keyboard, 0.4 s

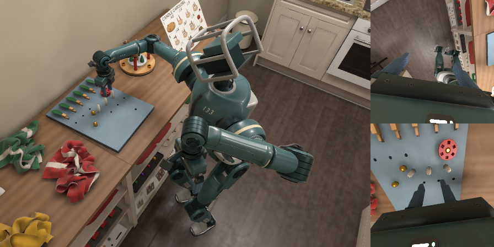R -315 1103 1072, 0 100 1, 37 -1 93, 40. L 68 783 436, 0 100 0, -43 0 90, 110. Base. Camera 1232, 6 78 62, 100 -8 0

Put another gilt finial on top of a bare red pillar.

R> a31 f20 s83 q20 l1
